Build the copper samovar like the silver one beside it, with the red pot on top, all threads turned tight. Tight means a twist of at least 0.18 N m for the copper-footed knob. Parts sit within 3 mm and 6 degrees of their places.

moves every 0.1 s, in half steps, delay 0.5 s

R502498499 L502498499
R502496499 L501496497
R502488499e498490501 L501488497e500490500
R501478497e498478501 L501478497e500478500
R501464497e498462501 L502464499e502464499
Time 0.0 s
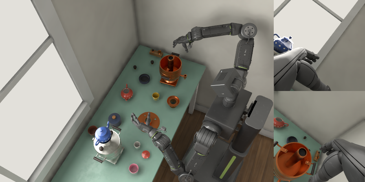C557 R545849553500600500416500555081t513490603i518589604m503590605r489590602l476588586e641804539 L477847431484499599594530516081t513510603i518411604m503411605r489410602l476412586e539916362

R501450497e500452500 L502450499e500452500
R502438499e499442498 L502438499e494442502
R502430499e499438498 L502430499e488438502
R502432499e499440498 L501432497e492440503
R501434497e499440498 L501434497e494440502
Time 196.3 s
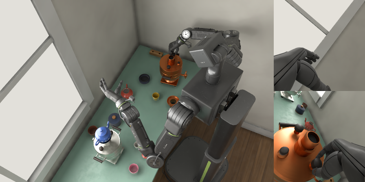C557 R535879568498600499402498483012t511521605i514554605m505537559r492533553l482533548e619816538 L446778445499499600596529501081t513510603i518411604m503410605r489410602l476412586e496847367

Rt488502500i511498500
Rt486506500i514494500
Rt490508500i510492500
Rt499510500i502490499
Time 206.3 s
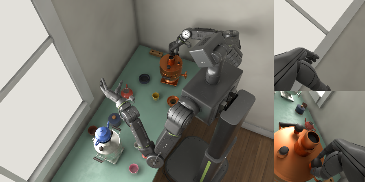C557 R535879568498600499402498483015t512519605i513557605m505537559r492533553l482533548e619816538 L446778445499499600596529501081t513510603i518411604m503410605r489410602l476412586e496847367

Rt499510500i502490499
Rt508514499i494486497
Rt512516498i491484495
Rt514510499i493489496
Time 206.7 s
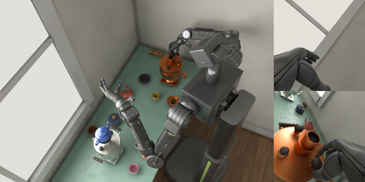C557 R535879568498600499402498483015t502519604i523557606m505537559r492533553l482533548e619816538 L446778445499499600596529501081t513510603i518411604m503410605r489410602l476412586e496847367

hold
Rt513510498i493489495
R501500497t513512496
Rt513513496i493488494
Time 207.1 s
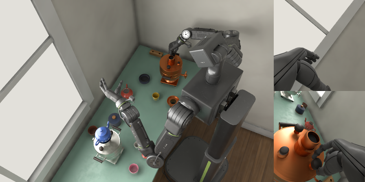C557 R535879568498600499402498483003t500527604i525548605m505537559r492533553l482533548e619816538 L446778445499499600596529501081t513510603i518411604m503410605r489410602l476412586e496847367

Rt513514495
Rt513516495i495487494
Ri496486494
hold
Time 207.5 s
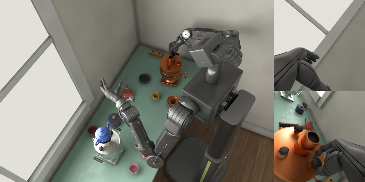C557 R535879568498600499402498483007t503524605i522551606m505537559r492533553l482533548e619816538 L446778445499499600596529501081t513510603i518411604m503410605r489410602l476412586e496847367

Rt503499499i497502500
Rt501496499i500505500
Rt500496499
Rt496497500i504503500
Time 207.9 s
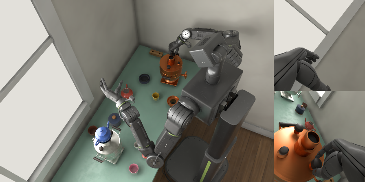C557 R535879568498600499402498483012t510521605i515554605m505537559r492533553l482533548e619816538 L446778445499499600596529501081t513510603i518411604m503410605r489410602l476412586e496847367

Rt490501500i509499500
Rt486505500i513495500
Rt487507500i512493500
Rt495509500i505492499
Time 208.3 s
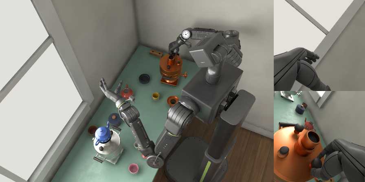C557 R535880568498600499402498483017t513518604i513558605m505537559r492533553l482533548e619816538 L446778445499499600596529501081t513510603i518411604m503410605r489410602l476412586e496847367

Rt505512500i497488498
Rt512516498i492485495
Rt514511499i493488496
hold
